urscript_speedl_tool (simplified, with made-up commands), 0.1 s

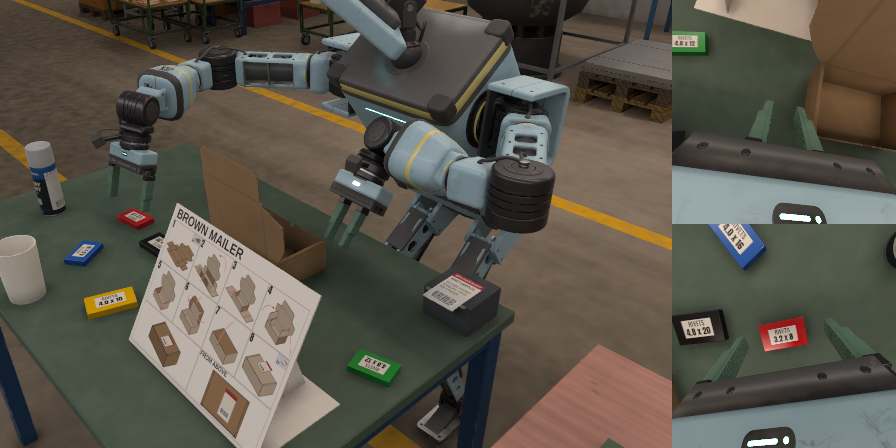R -475 667 1271, -19 95 -24, -80 0 60, 106. L 3 617 1018, -46 78 -43, -68 0 73, 30. Base. Camera 727, 0 50 87, 100 0 0

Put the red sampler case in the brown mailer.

right: speedl(in_tool([-0.055, -0.013, 0.108, -0.03, 0.00, 0.08]), a=5)
right: rq_move(46)
left: speedl(in_tool([0.000, 0.000, 0.000, 0.00, 0.00, 0.00]), a=5)
left: rq_move(185)
set_base([0.000, 0.000, 0.00])
